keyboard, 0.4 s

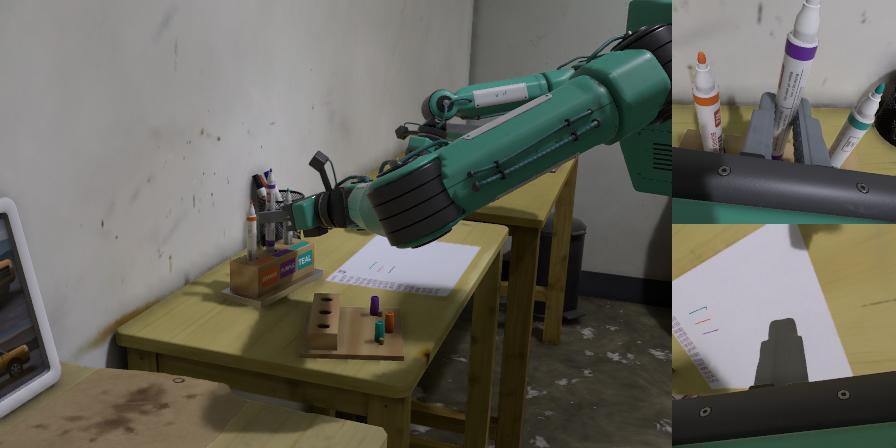R 187 447 1798, -25 90 -35, 53 43 73, 0. L -115 411 1473, -83 25 51, 52 0 85, 15. Camera 550, 1 28 96, 100 -2 0

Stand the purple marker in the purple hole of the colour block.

R> a1 L> f10 x15
